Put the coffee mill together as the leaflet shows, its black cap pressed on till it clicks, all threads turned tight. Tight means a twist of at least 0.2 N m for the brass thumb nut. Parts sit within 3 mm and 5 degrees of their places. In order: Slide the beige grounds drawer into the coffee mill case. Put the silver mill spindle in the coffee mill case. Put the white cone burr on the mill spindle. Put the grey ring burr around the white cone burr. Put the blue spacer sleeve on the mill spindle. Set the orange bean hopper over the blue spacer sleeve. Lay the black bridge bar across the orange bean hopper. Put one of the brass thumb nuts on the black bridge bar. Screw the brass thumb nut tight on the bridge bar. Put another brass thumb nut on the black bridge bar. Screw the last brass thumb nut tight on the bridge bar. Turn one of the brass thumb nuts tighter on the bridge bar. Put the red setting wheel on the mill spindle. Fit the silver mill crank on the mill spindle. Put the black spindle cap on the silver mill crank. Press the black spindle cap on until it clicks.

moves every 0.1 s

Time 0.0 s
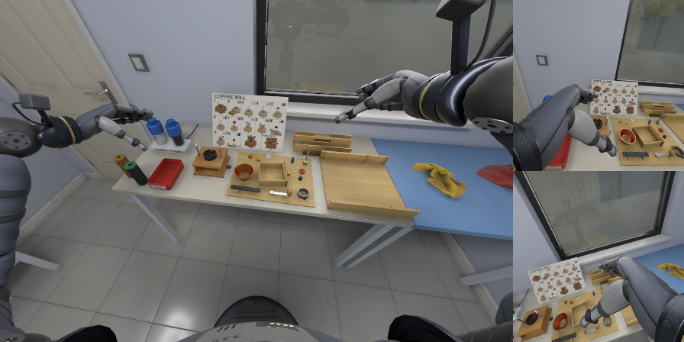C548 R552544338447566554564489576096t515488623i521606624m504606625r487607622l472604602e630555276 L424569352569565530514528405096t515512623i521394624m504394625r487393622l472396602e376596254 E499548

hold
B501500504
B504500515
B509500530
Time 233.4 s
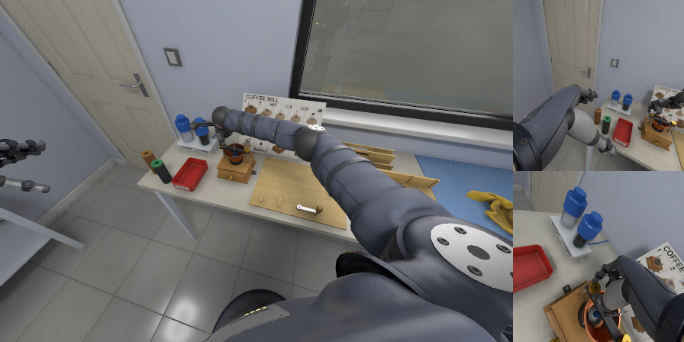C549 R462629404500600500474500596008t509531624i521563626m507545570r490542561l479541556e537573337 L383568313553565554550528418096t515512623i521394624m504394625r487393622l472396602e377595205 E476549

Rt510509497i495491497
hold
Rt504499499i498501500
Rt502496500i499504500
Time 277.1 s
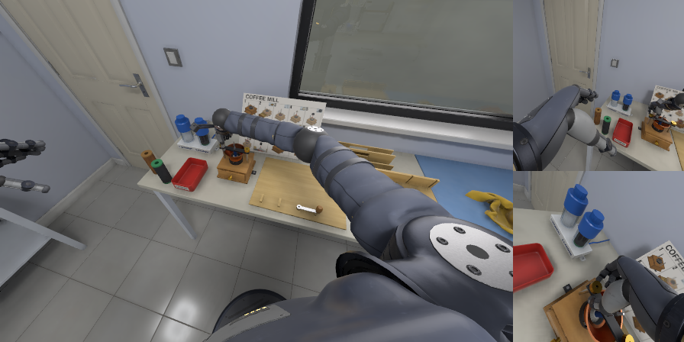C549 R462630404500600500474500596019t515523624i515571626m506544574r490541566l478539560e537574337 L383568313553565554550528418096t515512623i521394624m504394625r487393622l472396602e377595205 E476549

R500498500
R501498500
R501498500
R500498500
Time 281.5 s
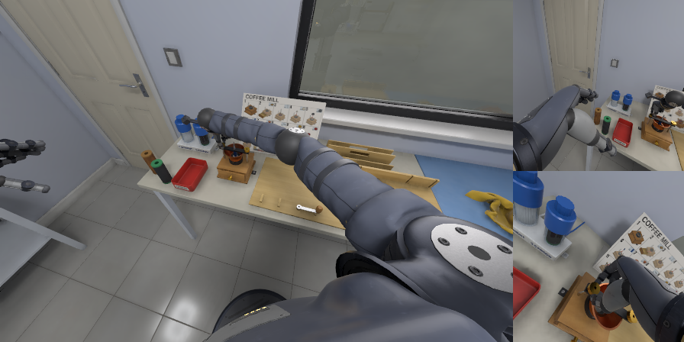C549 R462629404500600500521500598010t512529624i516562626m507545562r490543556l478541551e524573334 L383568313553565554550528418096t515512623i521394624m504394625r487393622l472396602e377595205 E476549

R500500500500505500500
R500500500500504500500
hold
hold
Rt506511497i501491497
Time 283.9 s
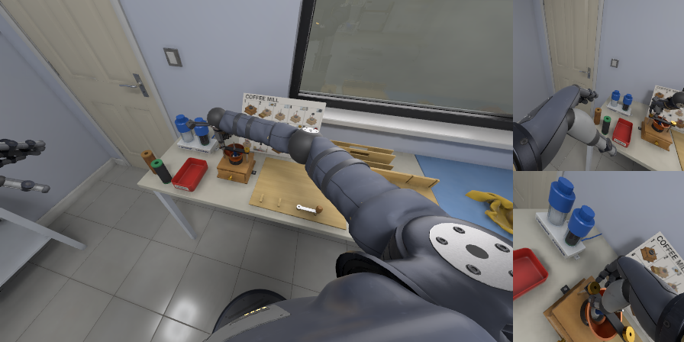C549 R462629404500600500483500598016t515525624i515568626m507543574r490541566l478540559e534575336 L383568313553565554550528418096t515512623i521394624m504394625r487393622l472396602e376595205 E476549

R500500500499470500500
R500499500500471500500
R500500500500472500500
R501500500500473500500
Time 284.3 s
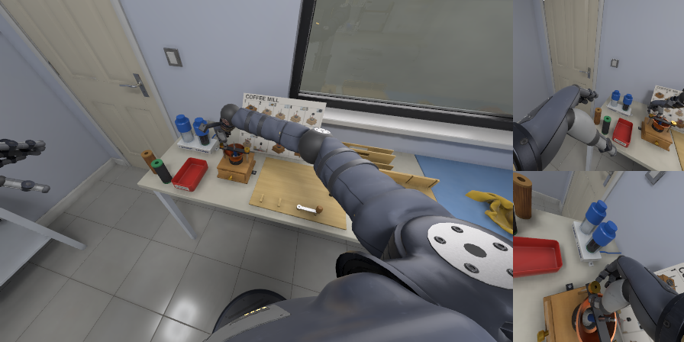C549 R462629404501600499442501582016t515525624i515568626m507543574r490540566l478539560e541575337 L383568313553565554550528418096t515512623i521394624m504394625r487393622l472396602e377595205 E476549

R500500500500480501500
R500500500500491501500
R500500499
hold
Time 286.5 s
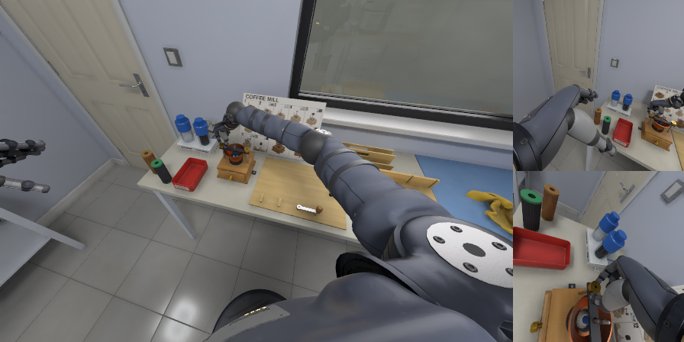C549 R462629404500600500429500570009t515530624i515565625m507544566r490541559l478540553e541576337 L383568313553565554550528418096t515512623i521394624m504394625r487393622l472396602e377595205 E476549

Rm500500497r500501498l500501498
hold
hold
R500500499500503500500m499501499r500501499l500501499
R500500499500513500500
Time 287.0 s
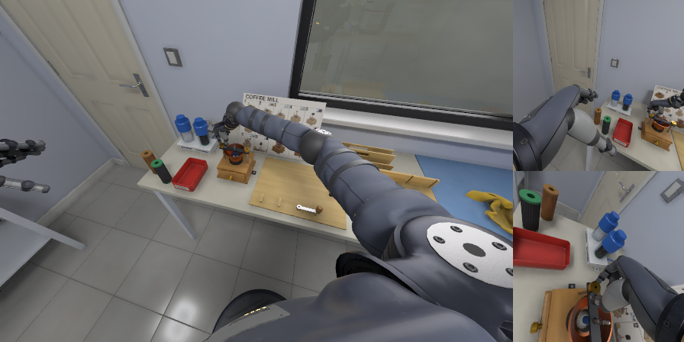C549 R462629404500600499430500571009t515530624i515564625m507544564r490541557l478541552e541576337 L383568313553565554550528418096t515512623i521394624m504394625r487393622l472396602e377595205 E476549

R500500499500524499500
R501500500500529499500r500501499
R501499500501530500500t503507498i501490497
R501499500501531500500t506508498i501489497
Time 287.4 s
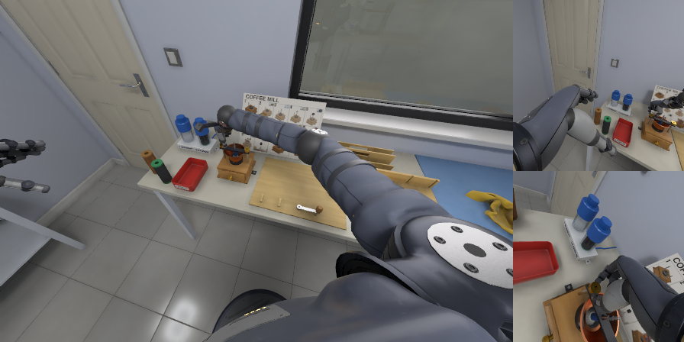C549 R462629404500600500463500593009t511530624i516564625m506545563r490542556l478542551e538576337 L383568313553565554550528418096t515512623i521394624m504394625r487393622l472396602e377595205 E476549

R500500500500495500500t507509498
Rt506510498
hold
hold
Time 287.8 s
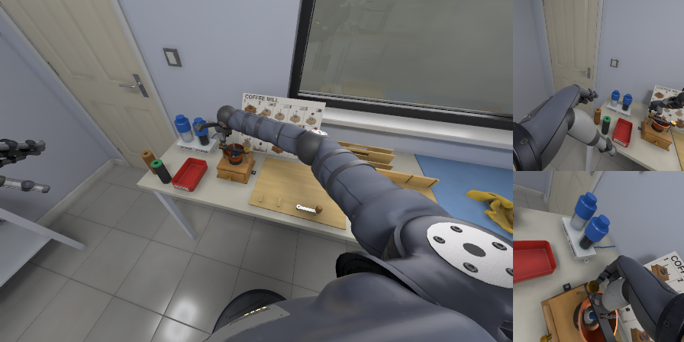C549 R462629404501600500459500591008t516531624i515562625m506545563r490543556l478542551e538576337 L383568313553565554550528418096t515512623i521394624m504394625r487393622l472396602e376595205 E476549

R496499498
R499500500500500500500t501507498i501493498
R499500500t500502499i500498499
Rt500499500i500501500
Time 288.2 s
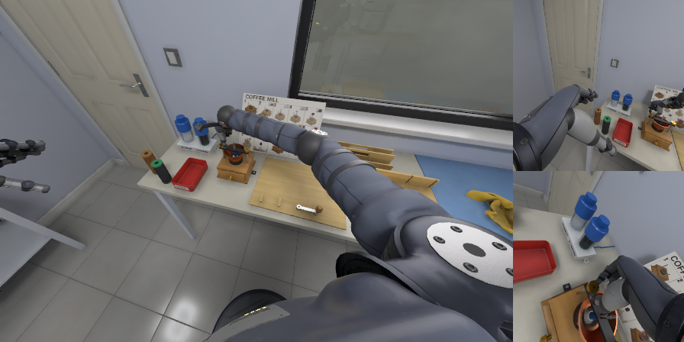C549 R462629405501600500459500591009t515530624i515563625m506545563r490543556l478542551e539576337 L383568313553565554550528418096t515512623i521394624m504394625r487393622l472396602e376595205 E476549

Rt500498500i500502500
Rt501497500i500503500
Rt501498500
R501500500
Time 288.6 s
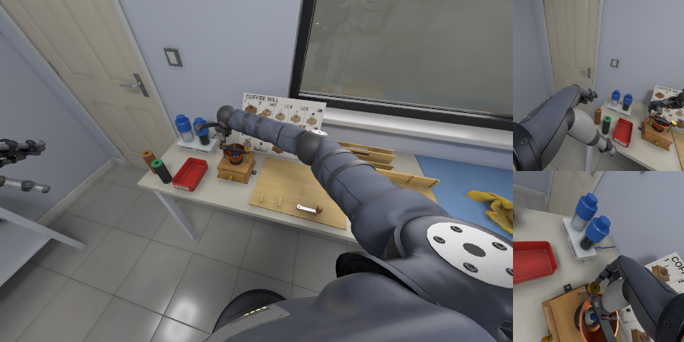C549 R462629404501600500459500591014t515527624i515566625m506545563r490543556l478542551e539576337 L383568313553565554550528418096t515512623i521394624m504394625r487393622l472396602e377595205 E476549

hold
Ri500501500m500499504r500498502l500499501
Rm500499507r500498506l501498505
Rt500499500i500501500m500499507r500500505l500499503
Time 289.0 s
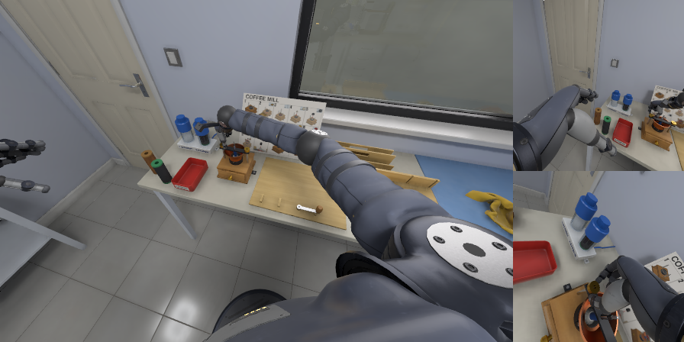C549 R462629404501600500459500591014t515526624i515567625m506543568r490541560l478540554e539576337 L383568313553565554550528418096t515512623i521394624m504394625r487393622l472396602e377595205 E476549

Rm500500505r500499503l501498505
Rm500500505r500500502l501499504
Rm500500502
Rm500500502r500500502l500500502
R500500499500499500500m500501502r500500502l500500502
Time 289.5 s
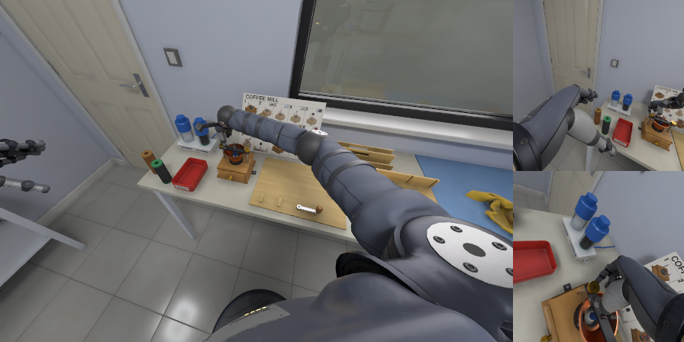C549 R462629404501600500459500591014t515526624i515568625m506543573r490541563l479539558e539576337 L383568313553565554550528418096t515512623i521394624m504394625r487393622l472396602e377595205 E476549

R499500499500498500500l500500501
R499500499r500500502
R499499499
Rr500500502
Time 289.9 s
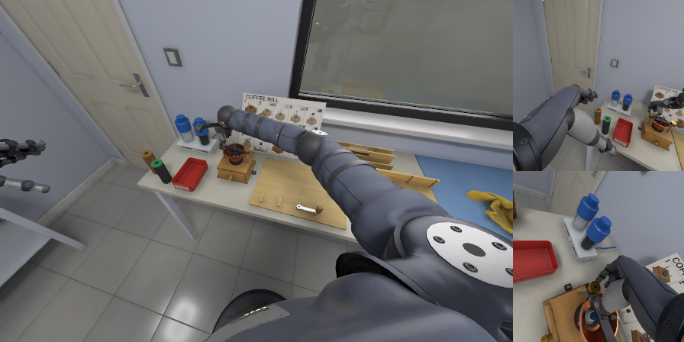C549 R462629404501600500458500591015t515526624i515568625m506544574r490541565l479539559e539576337 L383568313553565554550528418096t515512623i521394624m504394625r487393622l472396602e377595205 E476549

hold
hold
R500500500
hold
hold
Rt500504500i500496500
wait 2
Rt500503500i500501500
Ri500496499m500500499r500500499
Rt500506498i501493498m500500497r500500497l500500498
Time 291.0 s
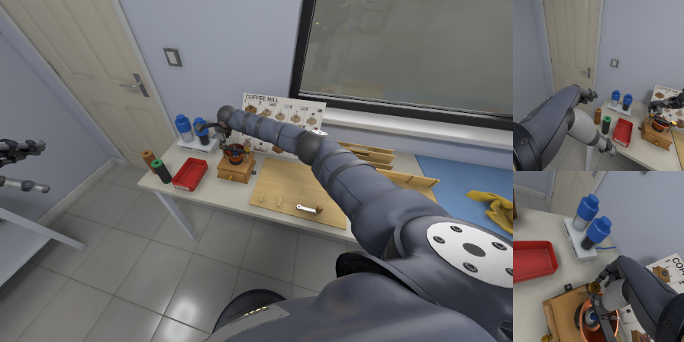C549 R462629404501600500458500591010t515529624i515566625m506544573r490541565l479539559e539576337 L383568313553565554550528418096t515512623i521394624m504394625r487393622l472396602e377595205 E476549

Rt500504499i500494499
Rt500505499i501494499m500500497r500500497l501500497
Rm500500497r500500497
Ri501494499m500500497l501501498
Rm500500497r499500497l500500498
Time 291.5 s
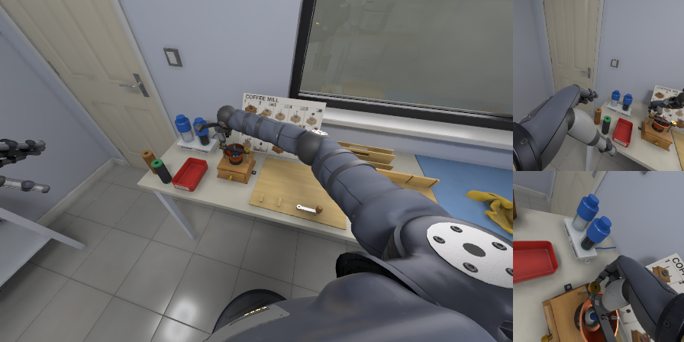C549 R462629404501600500458500591010t515530624i515565626m506544569r490541561l479540555e539576337 L383568313553565554550528418096t515512623i521394624m504394625r487393622l472396602e377595205 E476549

Ri501493498m500500497l500500498
Rt501506498m500500497r500501497l500500498
Ri501493498m500500497r500501498l500501498
Rr500501498
Rm500501498r500501498l500501499
Rt500507498i501492498l500501499
Rr500501499l500501499
Rm500500499r499501499l500501499
hold
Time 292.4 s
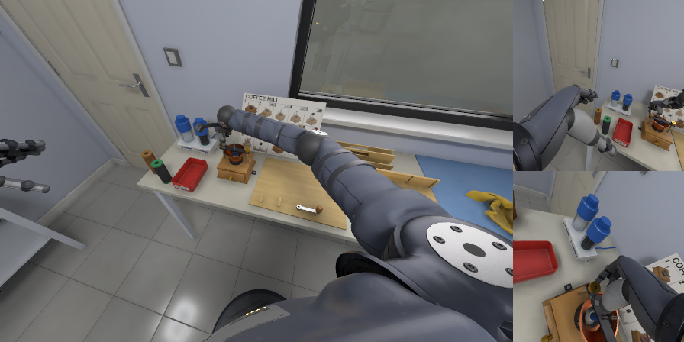C549 R462629404501600500458500591010t515530624i515565625m506545564r490542557l478542552e539576337 L383568313553565554550528418096t515512623i521394624m504394625r487393622l472396602e377595205 E476549

Rt501508499i501491498m500500499l500500499
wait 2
R500500499500502500500t500509497i501490497
R500500500500506500500t501509497
R500500500500509500500
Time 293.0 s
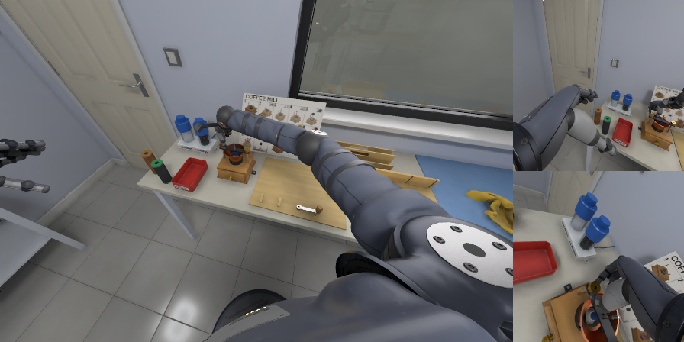C549 R462629404501600500461500592010t515530624i515564625m507545563r489543556l478542551e538576336 L383568313553565554550528418096t515512623i521394624m504394625r487393622l472396602e377595205 E476549

R500500499500510500500t501507498i501492498r500501499
R499500499500510500500t501504499i501496499m500500501r501500500
R499500500500510500500r500500501l501500501
R500499500500511500500t502505499i501494499m500499502
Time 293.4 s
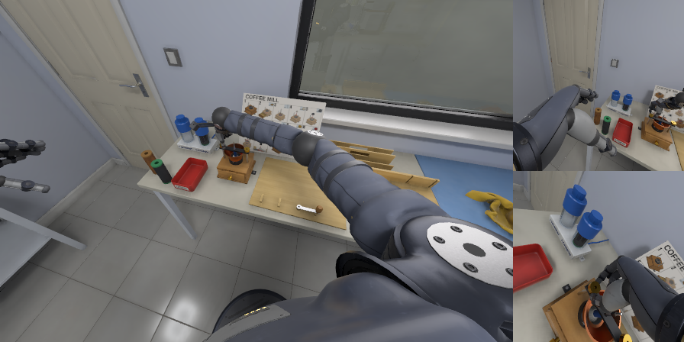C549 R462629404500600500476500597010t514530624i515564625m507545563r490543556l478542551e536576336 L383568313553565554550528418096t515512623i521394624m504394625r487393622l472396602e376595205 E476549

R499499499500510500500t503507498i501493498m500500501
R499500500500510500500t503509498i501492498m500500499
R500500500500510500500t504510498i501491498r500500499l500500499
R499499499500510500500t504511497i501491497
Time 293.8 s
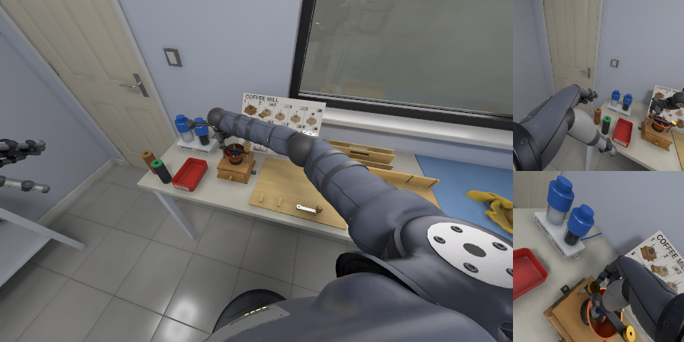C549 R462629404500600500491500600009t513530624i516563625m507545563r490543557l478542552e532576335 L383568313553565554550528418096t515512623i521394624m504394625r487393622l472396602e376595205 E476549

R499499500500510499500t504512497i501490497
R499500500500511499500t505511497
R499499499500511500500
R500499500500510500500t507512497
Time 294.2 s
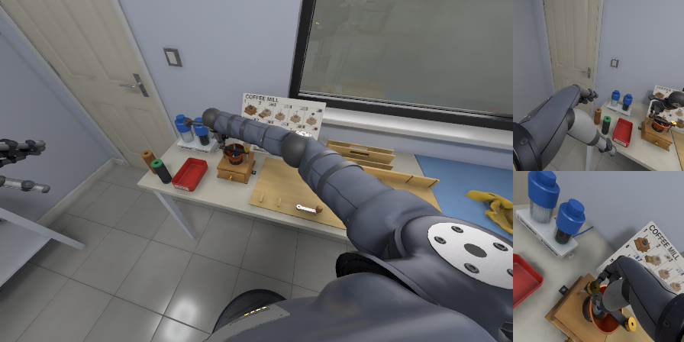C549 R462629404501600500507500600008t512531624i515562625m507545563r490543556l478542551e528576334 L383568313553565554550528418096t515512623i521394624m504394625r487393622l472396602e377595205 E476549

R499499500500508500500
R499499500500506500500
R499499499500504500500
R499499500501504500500
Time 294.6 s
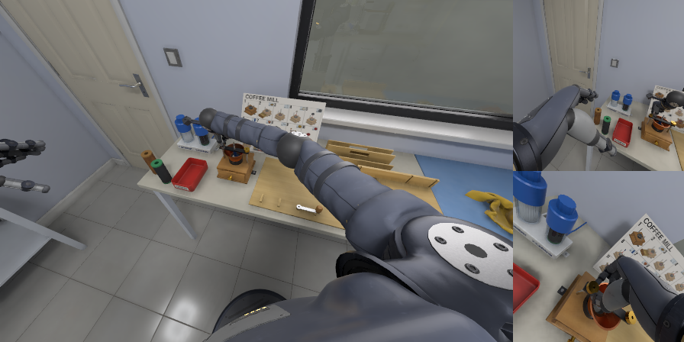C549 R463629404501600499517500599007t513531624i515562625m507545563r490543556l478542551e525576334 L383568313553565554550528418096t515512623i521394624m504394625r487393622l472396602e376595205 E476549

R499500500501504501500
R498499500500503500500
R499499500500503500500t507511497i501493498
R499499500500503500500
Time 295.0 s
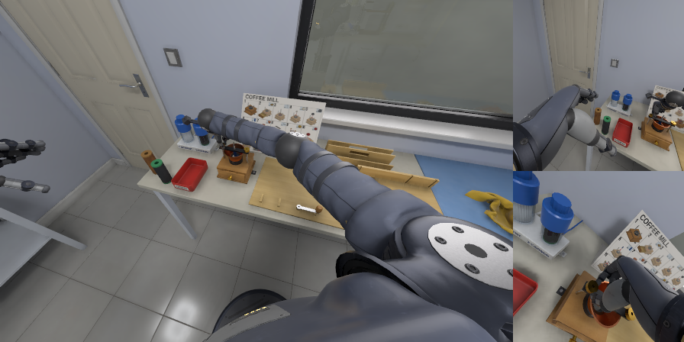C549 R463629404501600500522500597006t514532623i516561624m507545563r490543556l478542551e524576334 L383568313553565554550528418096t515512623i521394624m504394625r487393622l472396602e376595205 E476549

R499499500500503500500
R499499500500502501500
R498499501500501501500
hold
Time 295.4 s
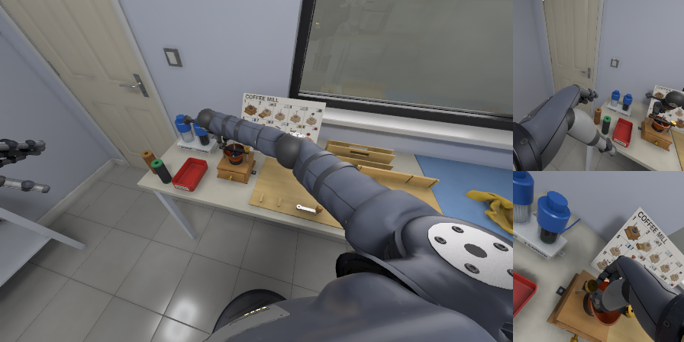C549 R463629403501600500526500597005t515533623i516560624m507545563r490543556l478542551e524576333 L383568313553565554550528418096t515512623i521394624m504394625r487393622l472396602e376595205 E476549

R498499501
hold
R499500500500500500500t503505499i501497499
Rt500499500i500499500
R499500501t500498500i500502500
Rt500497500i500503500
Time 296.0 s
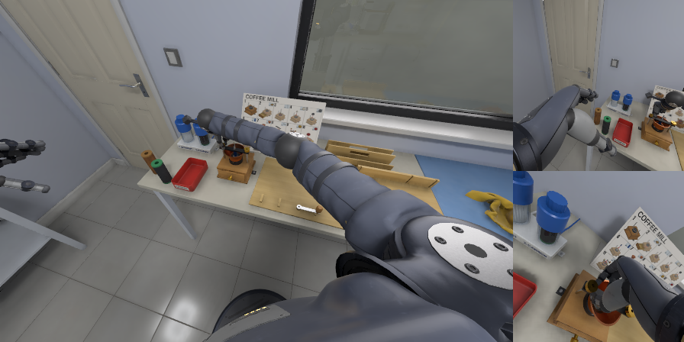C549 R463629403501600500526500597007t514531624i516562624m507545563r490543556l478542551e524576333 L383568313553565554550528418096t515512623i521394624m504394625r487393622l472396602e377595205 E476549

Rt501498500
hold
Rt501499500
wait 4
R500500500500498500500
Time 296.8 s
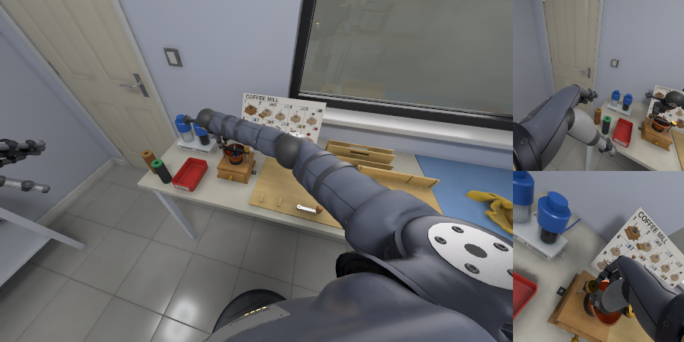C549 R463629403501600500525500597011t515528624i516564624m507545563r490543556l478542551e524576333 L383568313553565554550528418096t515512623i521394624m504394625r487393622l472396602e377595205 E476549

R499500500500487500500
R499500501500476500500
R499500501500470500500
R498500500500469500500i500499500
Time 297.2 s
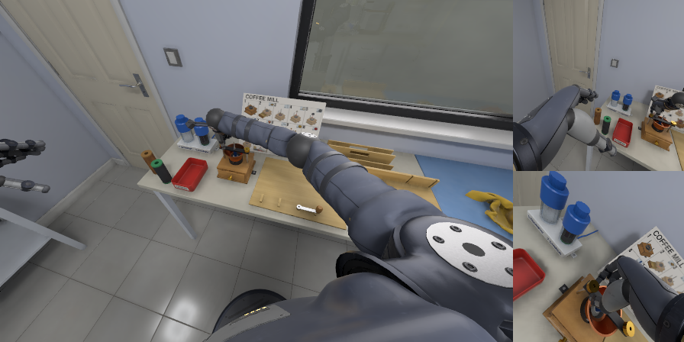C549 R463629404501600500489500599011t515528624i516565625m507545563r490543556l478542551e532577335 L383568313553565554550528418096t515512623i521394624m504394625r487393622l472396602e376595205 E476549

R498500499499469500500
R498500499499470500500i500498500
R498500499500471501500
R498500499500471501500i501496499 L500500499
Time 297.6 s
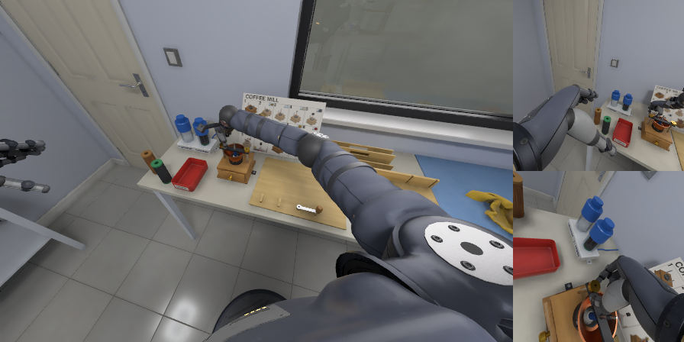C549 R462629404501600500447500585012t515529624i515567625m507545563r490543556l478542551e540578336 L383568313553565554550528418096t515512623i521394624m504394625r487393622l472396602e377595204 E476549

R498500499500472500500
R499500499500481500500i501494498
R500500499500492500500
Ri501494499
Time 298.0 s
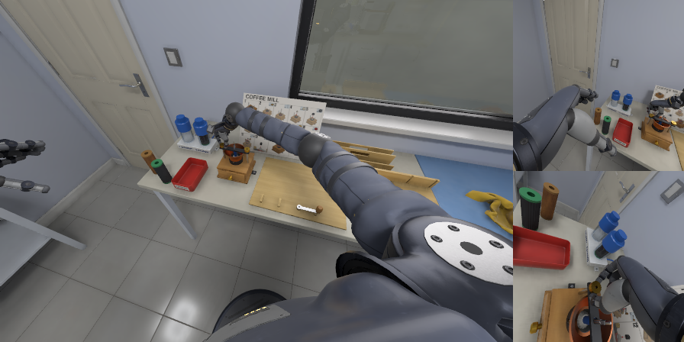C549 R462629404501600501429500571012t515528624i515565624m507545563r490543556l478542551e541578336 L383568313553565554550528418096t515512623i521394624m504394625r487393622l472396602e377595204 E476549

Ri501494499
Rt500501500
Ri501494498
hold
Ri501493498
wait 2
Ri500498500m500499511r500498510l501498509
Rt501506499i501495499m500499509r500498508l501498507
Rt501511498i502491498m500500504r500499503l501499503
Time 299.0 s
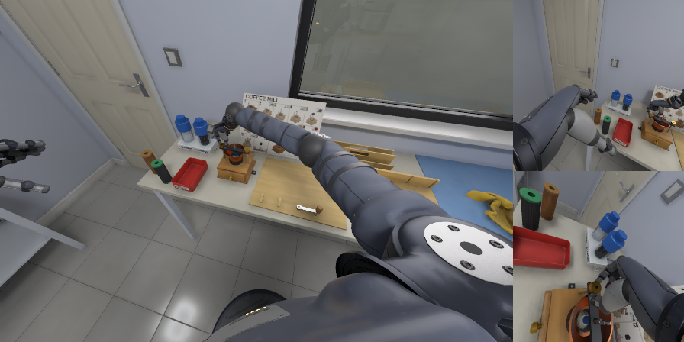C549 R462629404501600500429500571010t515529624i515566625m507543570r490541563l479539557e540578336 L383568313553565554550528418096t515512623i521394624m504394625r487393622l472396602e377595204 E476549

R500500499t501511497i502489497m500500497r500500497l500500498
R500500500t501509498
Rt501506498i501492498m500500497r500500497l501501498
Rt500503499i500495499m500500497r500501497l501501498
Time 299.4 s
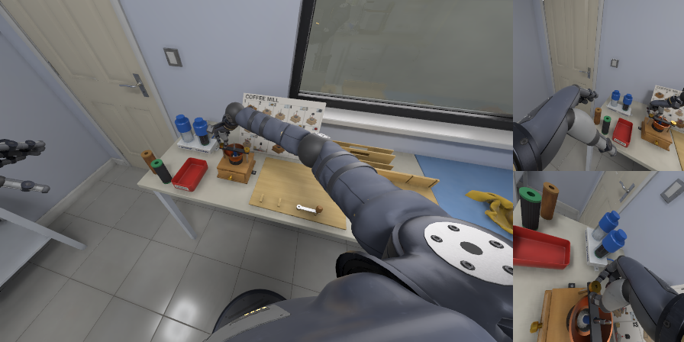C549 R462629404501600500429500571009t516531624i516566625m507543567r490541560l479540555e540578336 L383568313553565554550528418096t515512623i521394624m504394625r487393622l472396602e377595205 E476549

Ri500496499
Rm500501499l500501499
hold
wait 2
R500500500500504500500
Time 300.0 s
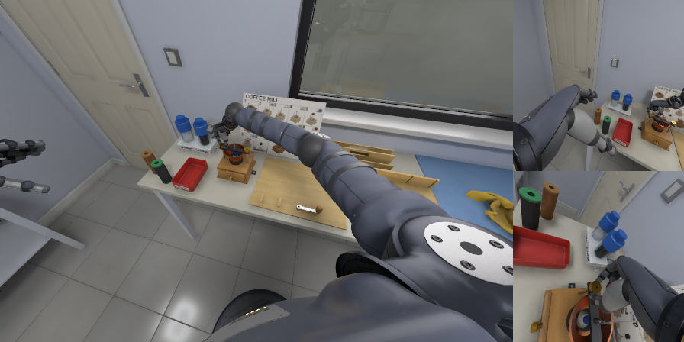C549 R462629404501600500429500571010t515530623i515566625m507545565r490542558l479541553e540578336 L383568313553565554550528418096t515512623i521394624m504394625r487393622l472396602e377595205 E476549

R500500500500516500500
R500500500500526500500
R500500500500528500500
R500500500500519500500
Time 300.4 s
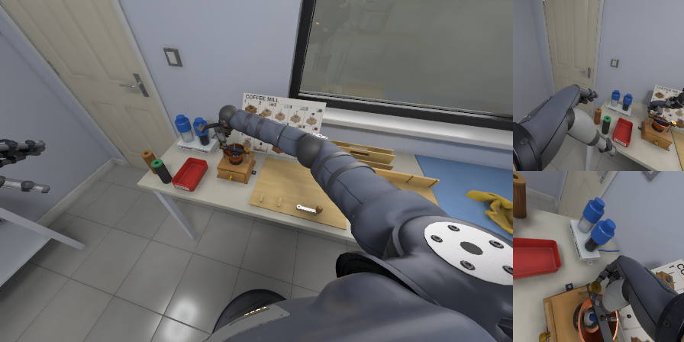C549 R462630404501600500455501589010t514530623i515566625m507545565r490542558l479541553e538579336 L383568313553565554550528418096t515512623i521394624m504394625r487393622l472396602e377595205 E476549

hold
Rt503504499i501495499
hold
Rt502503500i500496500e499505498
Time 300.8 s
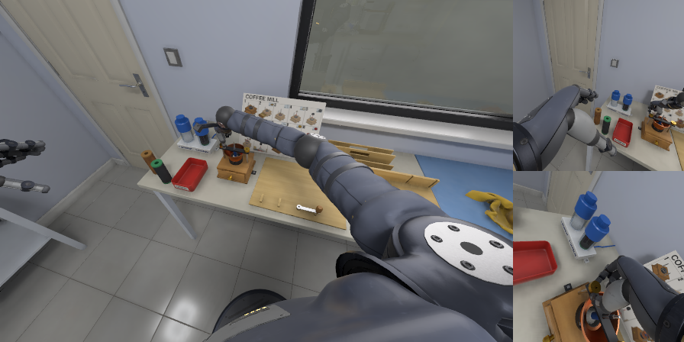C549 R462630404501600500461501592010t514530623i516566625m507545565r490542558l479541553e537579336 L383568313553565554550528418096t515512623i521394624m504394625r487393622l472396602e376595204 E476549

Rt501501500i500499500
Rt500499500i500501500
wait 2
Rt500501500
hold
Rt501502501i499497500m499499509r500499508l500498507
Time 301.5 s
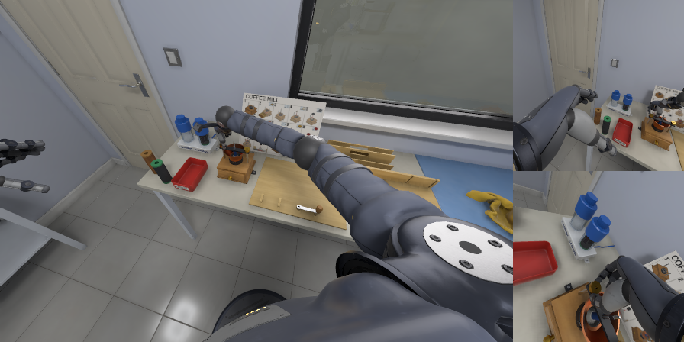C549 R461629404501600500461501592012t514529624i515567625m507545565r490542558l479541553e537580335 L383568313553565554550528418096t515512623i521394624m504394625r487393622l472396602e377595205 E476549

Rt502498501
Rt501500500i500499500
Rt501505499i501495499m500500501r500500501l501500500
Rt501505499i501496499m500500497r500500497l501500497
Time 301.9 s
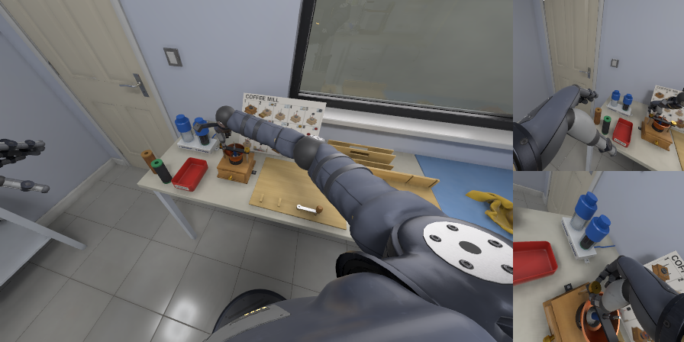C549 R462629404501600500461501592011t515528624i515566625m506543574r490540566l479539559e537580335 L383568313553565554550528418096t515512623i521394624m504394625r487393622l472396602e377595205 E476549

Rt501505499i501495499
Rm500500497r500500497
Rm500500497r500500497l500500498
Rm500500497
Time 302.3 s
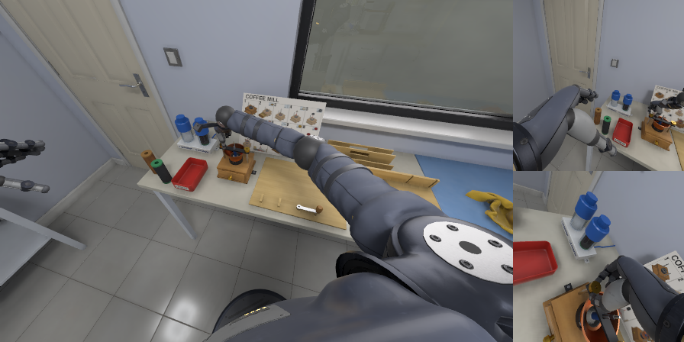C549 R462629404501600500461501592010t515529624i516566625m506543569r490540561l479539556e537580335 L383568313553565554550528418096t515512623i521394624m504394625r487393622l472396602e377595205 E476549

Rr500501498l500501498
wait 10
Rt501506498i501494498m500500501r500500501l500500501
Rt500496500i500504500m500500503r500500502l500500502
Rt498495500i502505500r500500503
Rt493497500i507503500m500500503r500500503l500500502
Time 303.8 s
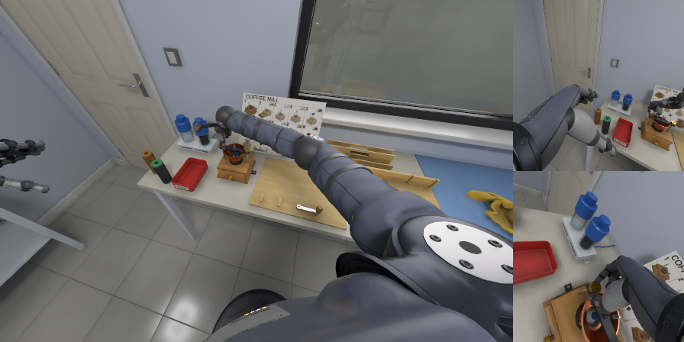C549 R462629404501600500461501592013t515527624i516568625m506543570r490541562l479540556e537580335 L383568313553565554550528418096t515512623i521394624m504394625r487393622l472396602e377595205 E476549

Rt487502500i512498500m500500503l501500502
Rt485507500i514494500r500500502
Rt490508500i510492500l500500502
Rt498510500i502491499m500501501r500500502
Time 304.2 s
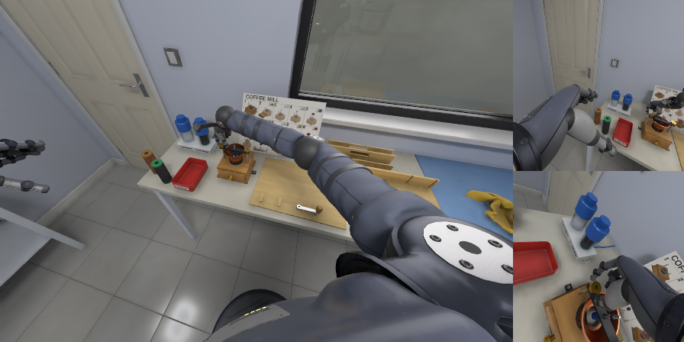C549 R461629404501600500461501592008t500531624i531564625m506543573r490541565l479540558e537580336 L383568313553565554550528418096t515512623i521394624m504394625r487393622l472396602e377595205 E476549

Rt506512499i495488498
Rt510513499i492487497m500500501
Rt511507500i494491498m500500501
Rt510505499
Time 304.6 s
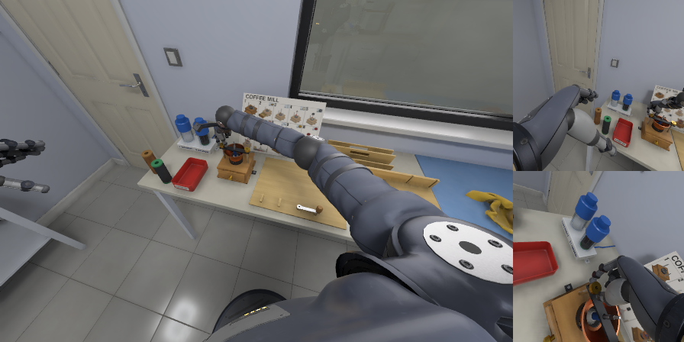C549 R461629404501600500461501592000t502537624i529559626m506544574r490541566l478540559e537580335 L383568313553565554550528418096t515512623i521394624m504394625r487393622l472396602e377595205 E476549

Rt511505499i494492497m500500501r500500501l501499501
Rt512506498
Rt512506498i492492496
Rt513507497i493492496
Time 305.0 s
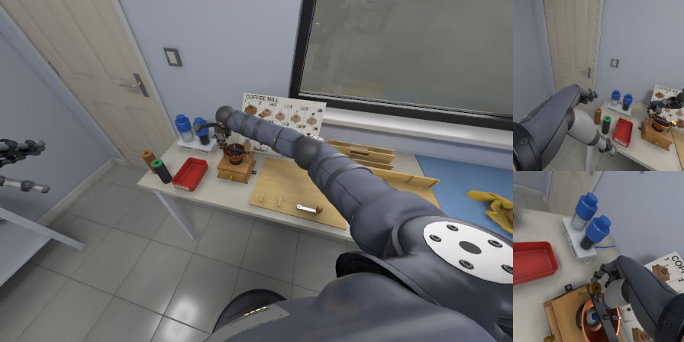C549 R461629404501600500460500592003t504535624i525562626m506544575r490541567l479539560e537580335 L383568313553565554550528418096t515512623i521394624m504394625r487393622l472396602e377595205 E476549

Rt514508497i493491496
Rt514510497i495490496
hold
Rt508497500i497503500
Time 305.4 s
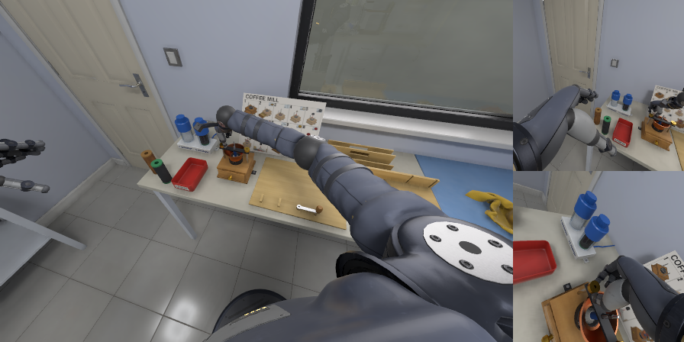C549 R462629404501600500461501592006t512533624i516563625m506544575r490541567l479539560e537580335 L383568313553565554550528418096t515512623i521394624m504394625r487393622l472396602e376595205 E476549

Rt505493500i498506500
Rt504492500i499507500
R497499499t497495500i503505500
Rt489500500i511500500
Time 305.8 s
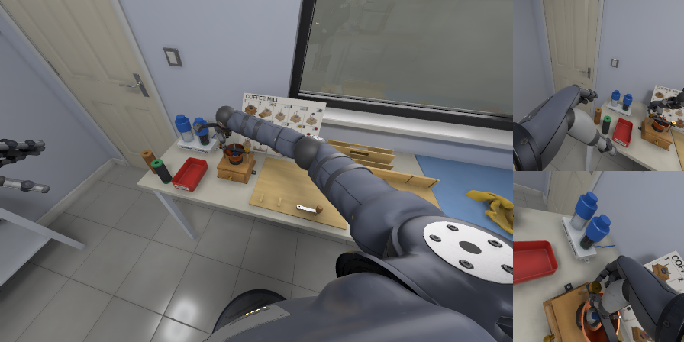C549 R462629404501600500461501592016t516526624i516570625m506544575r490541567l479539560e538580335 L383568313553565554550528418096t515512623i521394624m504394625r487393622l472396602e377595205 E476549

Rt484505500i515495500
Rt485508500i514492500
Rt494509500i506491500
Rt503512500i498489499
